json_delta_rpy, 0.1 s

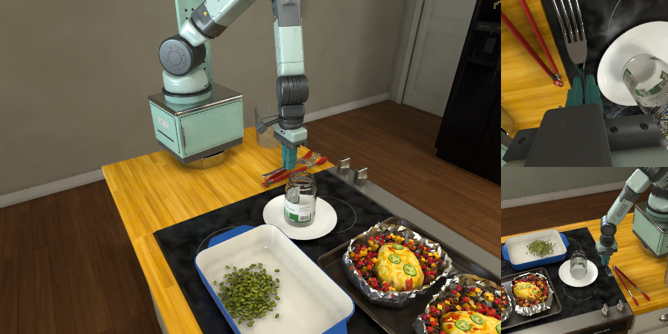R 381 74 105, 0 0 -100, 99 -16 0, 7. Camera 990 -536 611, -68 52 -52, 62 78 -2

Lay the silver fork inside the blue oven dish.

{"arm": {"position": {"x": 6.9, "y": -11.5, "z": 14.0}, "rotation": {"roll": 0.0, "pitch": 0.0, "yaw": -4.2}, "grip": 0.00}}
